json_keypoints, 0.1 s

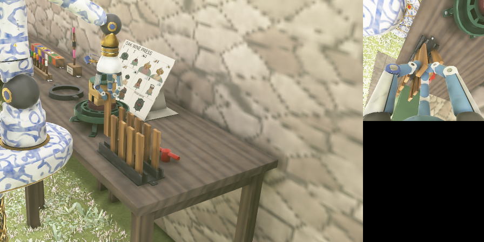R 354 -28 227, -1 0 -100, 100 1 -1, 6, tips 0 -14 145, 4 7 142, -6 7 142. Base. Camera -350 -1331 764, 58 72 -39, 80 -60 8
{"arm": {"points": [355.2, -28.4, 347.4, 341.1, -28.2, 227.5, 366.7, -27.9, 227.2], "thumb": [0.0, -14.3, 144.9], "index": [4.3, 7.5, 142.1], "middle": [-6.1, 7.4, 141.9]}, "base": [0.0, 0.0, 0.000]}

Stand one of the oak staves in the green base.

{"arm": {"points": [368.9, -29.7, 396.2, 343.2, -29.6, 276.5, 391.4, -29.1, 275.9], "thumb": [0.0, 15.3, 124.0], "index": [-22.5, -13.7, 114.1], "middle": [20.9, -12.7, 114.9]}, "base": [0.1, 0.1, 0.000]}
